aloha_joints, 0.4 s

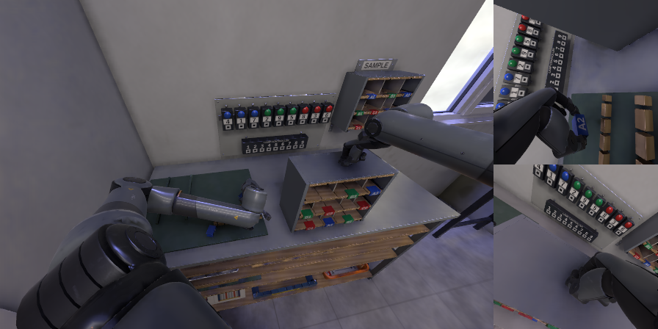R joints 100 32 -88 66 103 -57 15, 687 35 280, -14 -7 -99, 76 63 -16, 0, tips 37 65 99, 25 45 63, 6 40 65, -13 37 59. L joints 22 68 -56 117 3 -87 64, 510 362 76, -4 59 -81, -98 -19 -9, 16, tips 16 -23 123, 25 -67 125, 6 -45 63, -14 -43 56. Torso joints 726. Base. Head 37 38. Camera 112 51 644, 63 47 -61, 60 -80 0
[0.387, 1.180, -0.985, 2.046, 0.050, -1.524, 1.118, 0.17, 0.016, -0.023, 0.123, 0.025, -0.067, 0.125, 0.006, -0.045, 0.063, -0.014, -0.043, 0.056, 1.749, 0.558, -1.544, 1.153, 1.802, -0.990, 0.255, 0.00, 0.037, 0.065, 0.099, 0.025, 0.045, 0.063, 0.006, 0.040, 0.065, -0.013, 0.037, 0.059, 0.726, 0.000, 0.000, 0.000, 0.641, 0.663]

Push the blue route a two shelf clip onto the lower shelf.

[0.422, 1.066, -1.109, 2.214, -0.058, -1.633, 1.046, 0.01, 0.018, -0.035, 0.120, 0.024, -0.055, 0.122, 0.006, -0.045, 0.064, -0.013, -0.042, 0.057, 1.725, 0.512, -1.564, 1.102, 1.801, -1.011, 0.231, 0.00, 0.036, 0.051, 0.114, 0.025, 0.044, 0.063, 0.006, 0.040, 0.065, -0.013, 0.037, 0.060, 0.725, 0.000, 0.000, 0.000, 0.641, 0.663]
